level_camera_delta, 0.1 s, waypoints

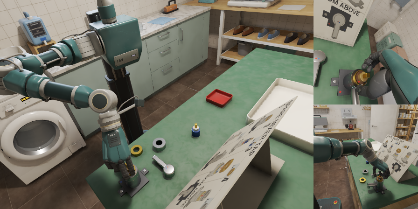R -156 504 338, -1 100 1, 28 1 -96, 41, tips 15 18 124, 24 74 125, 6 74 125, -10 40 66, -21 39 59. Camera 602, -8 62 78, 99 12 0

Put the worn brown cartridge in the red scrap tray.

R500500500500500500484t500508500i500490500m500492500r500500499l500500499
